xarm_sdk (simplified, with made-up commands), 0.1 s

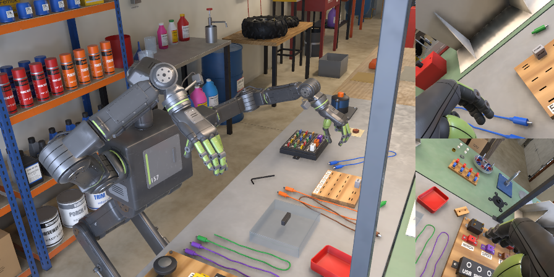R 421 -142 1184, 0 0 -100, 100 0 0, 96, tips 15 -12 123, 21 106 124, 4 106 125, -13 107 122, -28 104 102. L 450 558 960, 5 2 -100, -98 -17 -5, 26, tips 15 -26 124, 24 -67 126, 7 -67 125, -10 -41 64, -22 -40 59. Base. Camera 1031 -796 1676, -61 67 -44, 76 65 -5
right.set_servo_cartesian([420.6, -142.0, 1184.5, -180.0, 0.1, 89.9])
right.set_gripper_position(850)
right.move_thumb(15.0, -12.0, 123.1)
right.move_index(21.1, 105.6, 124.2)
right.move_middle(4.0, 106.3, 125.3)
right.move_ring(-12.5, 106.7, 121.6)
right.move_little(-28.1, 104.4, 102.2)
left.set_servo_cartesian([449.5, 558.1, 959.8, -176.9, 0.6, -80.1])
left.set_gripper_position(228)
left.move_thumb(14.8, -26.4, 124.1)
left.move_index(23.9, -67.2, 125.6)
left.move_middle(6.5, -67.0, 125.5)
left.move_ring(-9.8, -40.8, 64.4)
left.move_little(-21.8, -39.6, 58.5)
base.move(0.0, 0.0, 0.0)

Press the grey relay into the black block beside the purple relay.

right.set_servo_cartesian([420.5, -142.1, 1184.5, -180.0, 0.1, 89.9])
right.move_thumb(14.9, -12.0, 123.1)
left.set_servo_cartesian([489.3, 525.1, 960.7, -176.9, 0.3, -80.1])
left.move_thumb(14.9, -25.8, 124.1)
left.move_middle(6.5, -67.7, 125.5)
left.move_ring(-9.8, -40.8, 65.1)
left.move_little(-21.3, -39.2, 59.6)
